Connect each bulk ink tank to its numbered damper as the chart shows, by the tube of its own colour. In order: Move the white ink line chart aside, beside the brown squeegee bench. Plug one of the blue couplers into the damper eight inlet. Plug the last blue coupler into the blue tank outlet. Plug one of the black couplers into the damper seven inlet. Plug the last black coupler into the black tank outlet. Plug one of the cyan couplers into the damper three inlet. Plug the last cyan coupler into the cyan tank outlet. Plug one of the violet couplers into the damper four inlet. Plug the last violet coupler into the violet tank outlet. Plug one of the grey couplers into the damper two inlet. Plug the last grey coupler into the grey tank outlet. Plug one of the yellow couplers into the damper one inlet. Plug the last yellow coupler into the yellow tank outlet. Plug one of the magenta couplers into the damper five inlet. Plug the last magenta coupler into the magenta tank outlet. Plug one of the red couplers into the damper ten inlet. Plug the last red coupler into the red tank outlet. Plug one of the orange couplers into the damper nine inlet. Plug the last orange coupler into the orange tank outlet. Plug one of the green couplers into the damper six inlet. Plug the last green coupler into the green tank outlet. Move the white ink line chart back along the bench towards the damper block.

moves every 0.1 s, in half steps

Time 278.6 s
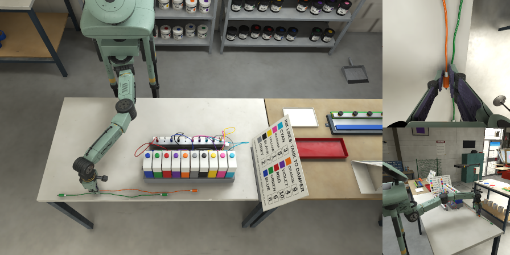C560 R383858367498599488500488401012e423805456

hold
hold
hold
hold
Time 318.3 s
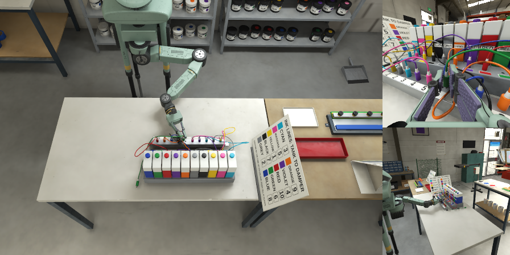C560 R497843439541510409409500459012e523824568

R507500497
R512500496
R514500498
R511500498
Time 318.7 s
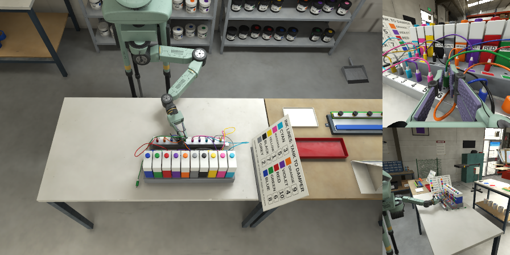C560 R499843438540510409408500460012e523823569

R504502501
R502508501
R500514500
R500522500503500502500
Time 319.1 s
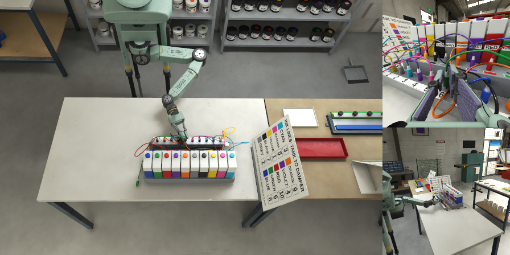C560 R499844438540510409409500460012e523824569

R500532500505500503500
R500544500509500504500
R500552497513500506500
R500552497
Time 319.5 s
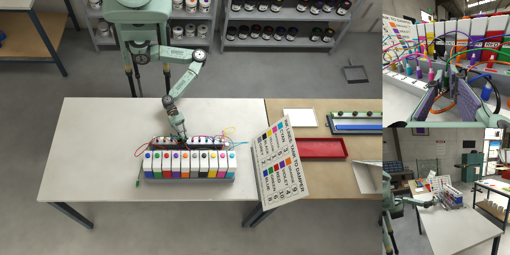C560 R499846438540510409409500460012e523826569

R501542498
R500526500509500504500
R499510502506500502500
R499502502503500502500
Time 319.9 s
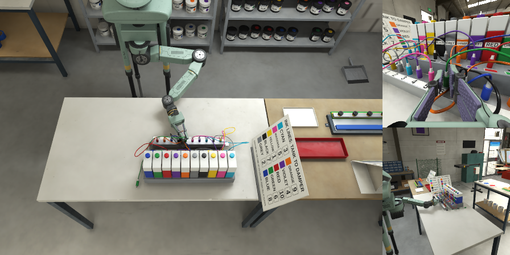C560 R499846438540510409409500460012e523826569

R499494502502500501500
hold
R498492503
hold
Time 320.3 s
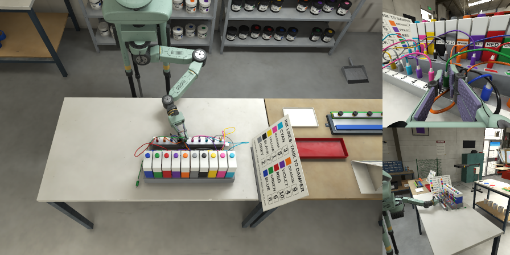C560 R499846438540511409409499460012e523825569

hold
R499498502500500500500
hold
hold
hold
R500500500
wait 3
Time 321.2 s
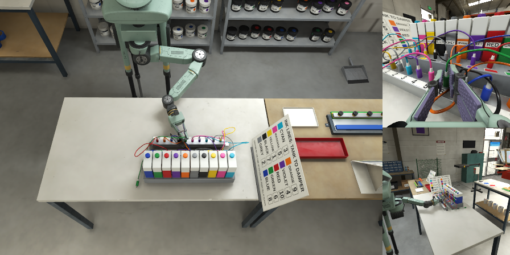C560 R499846438540511409409499460012e523825569

R500500500500500500512
hold
hold
hold
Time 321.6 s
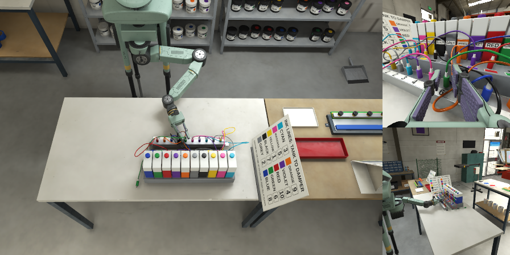C560 R500846438540511409409499459024e523825569

R497500505
R488494521500500503500
R477488540500498510500
R461476563503494531500
